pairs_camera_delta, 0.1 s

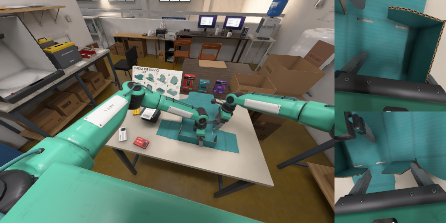R 337 73 755, -16 69 71, 25 -66 70, 92. L 229 173 747, 23 73 65, -26 69 -68, 109. Base. Camera 680, 0 -69 -73

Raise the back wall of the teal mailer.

R: position x=-5 y=+12 z=-18 rotation rx=-1.2 ry=-0.3 rz=+0.0 grip=-2 | L: position x=-1 y=+6 z=+7 rotation rx=-2.0 ry=-0.2 rz=+0.6 grip=+1 | base forward=+0 left=+0 turn_left=+0.0
